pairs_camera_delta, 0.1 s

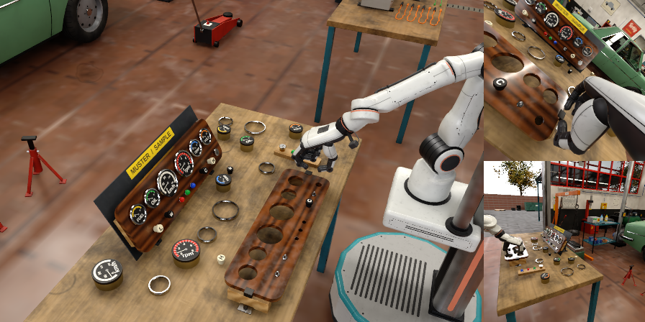R 249 31 1638, -2 78 63, -96 -19 21, 15, tips 24 41 155, 24 93 157, 9 61 105, -14 57 94, -30 55 84. Base. Camera 1114, 3 -78 -62

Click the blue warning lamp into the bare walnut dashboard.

position x=+5 y=-15 z=+24 rotation rx=+0.3 ry=-5.1 rz=-3.5 grip=+1 thumb thumb_x=+0 thumb_y=-1 thumb_z=+0 index index_x=+0 index_y=+0 index_z=+0 middle middle_x=+0 middle_y=+0 middle_z=+0 ring ring_x=+0 ring_y=+0 ring_z=+0 little little_x=+0 little_y=+0 little_z=+0 | base forward=+0 left=+0 turn_left=+0.0
